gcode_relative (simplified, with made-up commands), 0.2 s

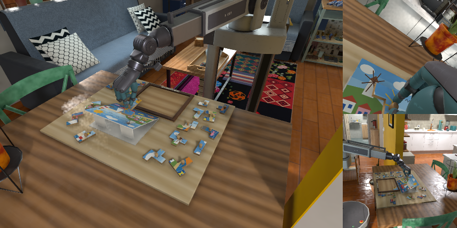R 709 -315 128, 2 -1 -100, 93 -37 2, 0, tips 16 40 122, 19 62 123, 6 37 87, -9 31 78, -19 32 70. Base. Camera 1240 93 596, -72 -31 -63, -39 92 0

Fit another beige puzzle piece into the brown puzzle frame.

G91 G1 X-48.3 Y-9.4 Z-13.4 A0.0 B0.2 C-0.8 S0.0
